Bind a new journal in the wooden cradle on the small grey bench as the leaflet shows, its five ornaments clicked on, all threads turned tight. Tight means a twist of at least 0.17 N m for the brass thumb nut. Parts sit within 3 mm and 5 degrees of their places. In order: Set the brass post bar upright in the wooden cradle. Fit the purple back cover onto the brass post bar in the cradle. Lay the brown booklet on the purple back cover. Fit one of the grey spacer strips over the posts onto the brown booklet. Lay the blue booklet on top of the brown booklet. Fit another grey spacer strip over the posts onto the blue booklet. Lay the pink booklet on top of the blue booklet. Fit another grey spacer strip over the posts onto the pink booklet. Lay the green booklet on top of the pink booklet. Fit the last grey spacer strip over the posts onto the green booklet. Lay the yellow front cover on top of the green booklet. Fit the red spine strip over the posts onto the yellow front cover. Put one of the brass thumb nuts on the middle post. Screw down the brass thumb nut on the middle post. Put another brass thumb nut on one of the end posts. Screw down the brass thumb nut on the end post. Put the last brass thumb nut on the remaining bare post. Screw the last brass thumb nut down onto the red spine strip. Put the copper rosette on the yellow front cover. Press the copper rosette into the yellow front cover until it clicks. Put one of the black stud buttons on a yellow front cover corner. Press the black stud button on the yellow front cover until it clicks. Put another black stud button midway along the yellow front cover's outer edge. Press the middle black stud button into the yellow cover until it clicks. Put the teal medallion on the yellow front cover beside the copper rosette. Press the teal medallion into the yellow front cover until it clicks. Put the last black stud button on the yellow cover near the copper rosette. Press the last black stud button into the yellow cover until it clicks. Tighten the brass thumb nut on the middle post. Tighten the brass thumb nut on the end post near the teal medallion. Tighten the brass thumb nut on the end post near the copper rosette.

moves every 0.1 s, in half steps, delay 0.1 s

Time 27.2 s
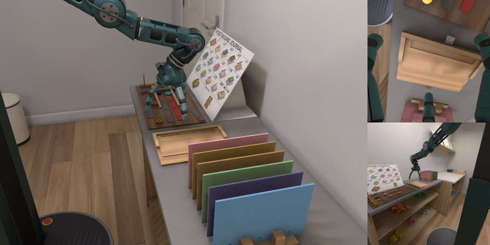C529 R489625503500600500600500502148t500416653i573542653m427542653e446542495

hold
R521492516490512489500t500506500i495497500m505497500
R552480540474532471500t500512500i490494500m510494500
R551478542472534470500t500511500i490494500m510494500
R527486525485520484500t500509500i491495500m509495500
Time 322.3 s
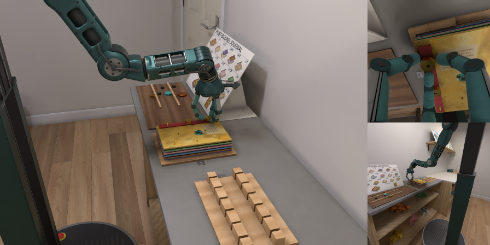C529 R521637507500600499462499407032t500475652i520512651m479512652e448577479

R502500501502374501500t500504500
R502500501502374501500t500504500i496498500m504497500
R499498502502398501500t500501500i498499499m503498499
R499498502500446500500t500506498i492496497m508495496
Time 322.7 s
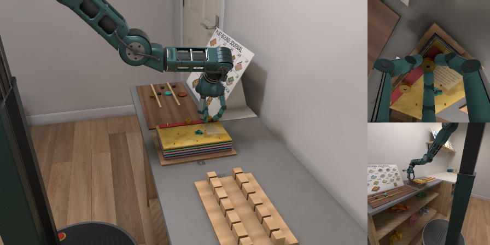C529 R521637507500600500548500412023t500480652i517510652m483510653e464566481

R500498500500506500500t500510495i487492493m515491492
R503498499500566500500t500511494i485491491m516490490
R501498498500606500500t500508496i489494494m513493493
R501498498500622500500i489493494m513493493
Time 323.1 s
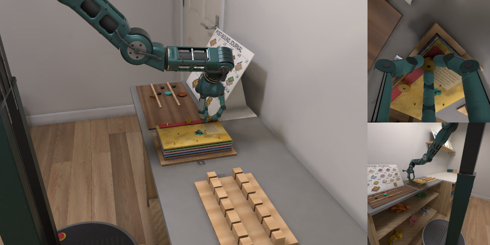C529 R521637507500600500533500405019t500482651i515509651m485509652e465565481

R501498498500626500500t500510496i487492493m514492492
R501498498500626500500t500511494i485491491m516491490
R501498498499622497500t500506497i492495496m509495495
R501498498499614497500t500501500i499500500m501499500
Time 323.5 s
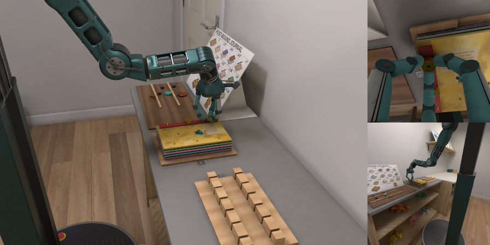C529 R521637507499600500447499415019t500482651i515509651m485509652e449576479

R501498498501600498500t500499500i501501500m499500500
R501498498501560498500t500498500i502501500m499501500
R500500500500514500500t500498499m499501499
R498502499499458502500t500497500i503501500m499501499
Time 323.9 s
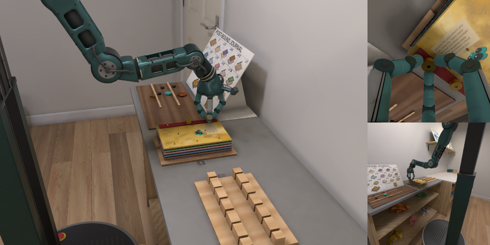C529 R522636507501600500410501457023t500480651i516509651m482511653e442579481

R498502499499414502500i503502500m498501499
R500500500500390500500m498501500
R501500503500380500500t500499501i500500501m500500501
R502500501500376500500t500502501i498499501m503498501
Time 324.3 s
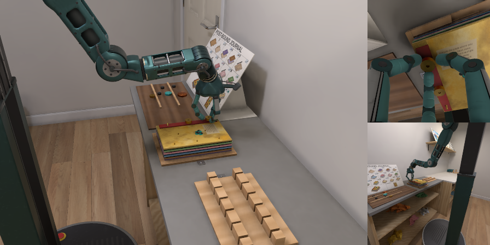C529 R521637507500600499451499413028t500478651i519511651m480511652e446577480

R502500501502376501500t500503501
R502498501502376501500t500504500i496498500m505497499
R499498502502380501500t500501500i498499500m503499499
R499498502502416501500t500505498i493496497m508496497
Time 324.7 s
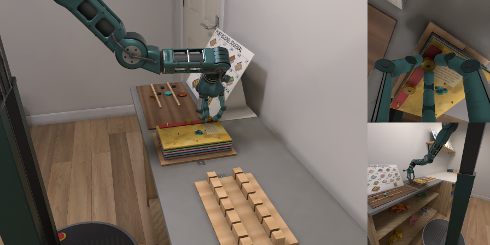C529 R521637507500600500536500407022t500480652i517510652m483510653e461568480

R500498500500466500500t500511495i486492492m514492492
R500500500498532499500t500514493i482489489m519489489
R503500499498586499500t500509496i487492493m514492492
R501498498500616500500t500508496i488493494m513493493
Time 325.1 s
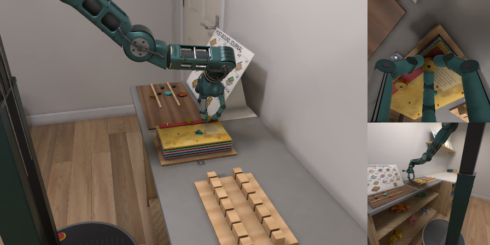C529 R521637507500600499544499410018t500482651i515509652m485509652e467563482

R501498498501624498500m513492493
R501498498501626498500t500510495i486492492m515491491
R501498498501624498500t500510496i487492493m514492493
R501498498501620498500t500504498i494497497m506497497
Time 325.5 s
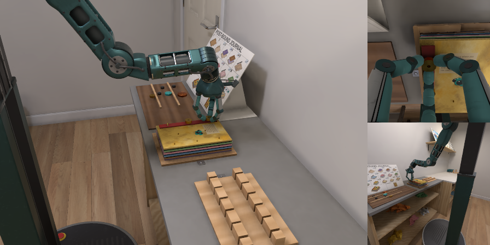C529 R521637507499600500459499409019t500482651i515509652m485509652e451575479

R499498497501614498500t500499500i501500500m499500500
R501498498501586498500t500499500i501501500
R501498498500542500500t500498500i502501500m499501500
Rt500498500i502501500m499501499
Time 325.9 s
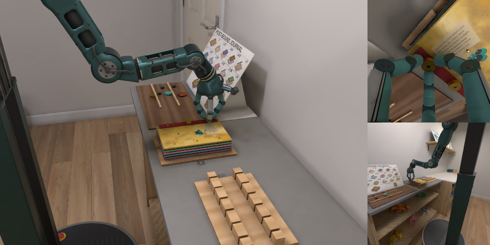C529 R521636507500600501410501456022t500481652i516509652m482510653e442579481

Rt500495500i505503500m497502499
Rm496502499
R497502501500500500500m496502500
Rt500498501i502501501
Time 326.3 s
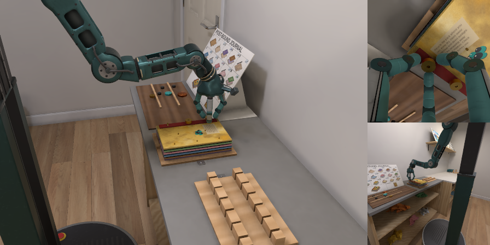C529 R522636506500600500410500457031t500476652i521512652m479512652e442579481

hold
hold
R500500500500458500500
R500500500500414500500
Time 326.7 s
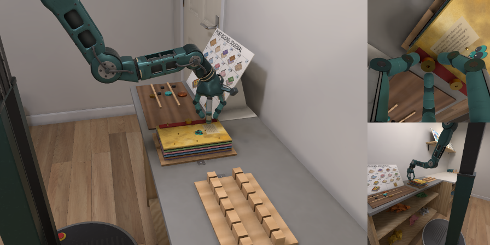C529 R521637507500600500410500456035t500474653i522513653m478513652e442579481

R503500499500390500500
R502500501500382500500t500502500i498499500
R504500502500376500500t500505500i495497500m505497501
R504498502500376500500t500505500m508496501
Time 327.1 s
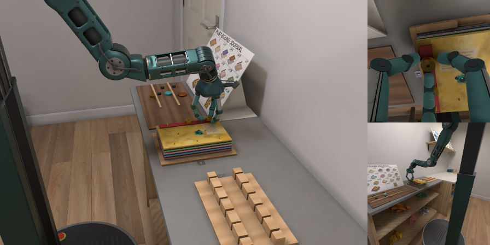C529 R521637507500600499469499405033t500475653i521512653m478513652e449576479

R502498501500376500500t500505500i495497500m504498500
R500498500502378501500i498499499m502499499
R499498502502412501500t500506498i493496497m506496497
Rt500511495i486492493m513492493
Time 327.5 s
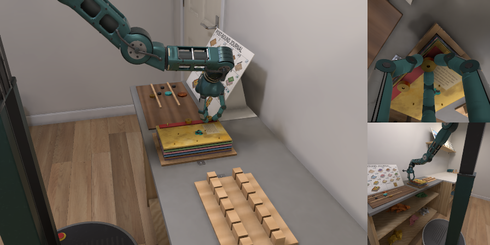C529 R521637507500600500552500415023t500480653i517510652m483510652e465565481

R498500499500526500500t500515493i483490490m518489490
R501500498500582500500t500512494i485491492m516491491
R499500497500614500500t500510496i488493494m514492493
R499500497500624500500t500511495i486492493m516491492
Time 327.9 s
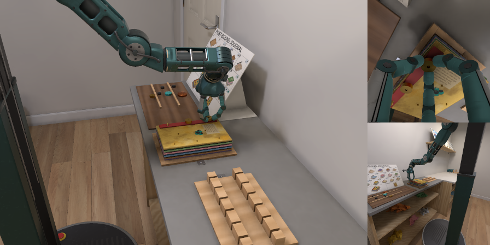C529 R521637507500600500516500401018t500482652i514508651m484509652e460569480

R499500497500626500500t500513494i484491491m518490490
R499500497500626500500t500512494i485492492m516490491
R498500499501622498500t500506498i493496497m508496497
R498500499499616497500t500499500i501500500m499500500
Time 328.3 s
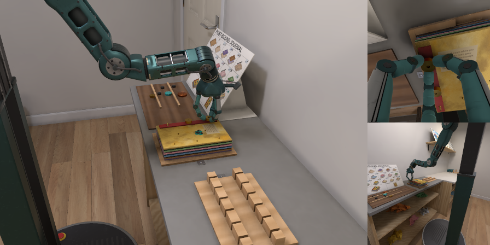C529 R521637507499600500442499418018t500482652i514508652m484509652e449576479

R498498499499590497500i501501500
R500500500501548498500t500498500i502501500m499501500
R500500500501496498500t500498500i502501500m498501500
R500502500498444499500t500496500i503502500m497502500
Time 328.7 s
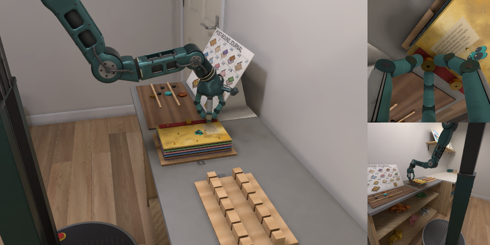C529 R521637507500600501410500456023t500480653i516510652m482510652e442579481

R500502500498406499500t500495500i505503500m496503500
R502500501500386500500
R502498501502378501500t500505500i497498500m503498500
R502498501503376499500t500505500i496498500
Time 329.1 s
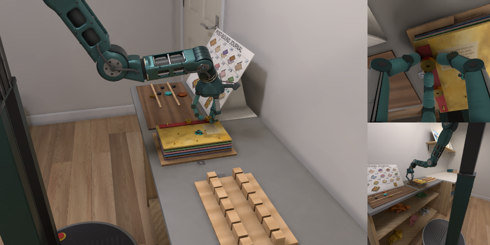C529 R521637507500600499457499410033t500475653i521512652m478512652e447577480

R502498501501376498500t500505500
R502498501500376500500t500501500
R501498503500388500500t500505498i495497498m505497498
R499498502502432501500t500510495i488493494m512493494
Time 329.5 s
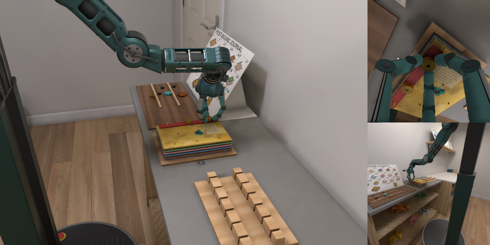C529 R521637507500600500542500409023t500480653i517510652m483510652e462567480

R500500500499486502500t500515493i482490490m518490490
R501500498499550502500m518490489
R501500498500596500500
R499498497501620498500
